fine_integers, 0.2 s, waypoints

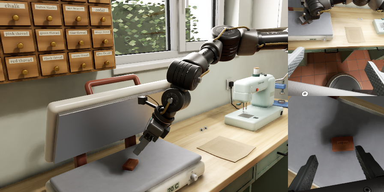R 743 -106 181, 59 -16 -79, -13 -99 10, 68. L 340 150 583, 33 -67 -66, -88 -47 3, 110. Camera 642 613 521, 11 -97 -23, -99 -10 -5
74334,-10558,18116,28494,-1418,9554,6825,34018,15005,58263,21661,-12773,9511,11000

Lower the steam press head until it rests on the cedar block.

72364,-9040,23160,28148,373,9182,6545,34041,15033,58281,21662,-12768,9514,11000
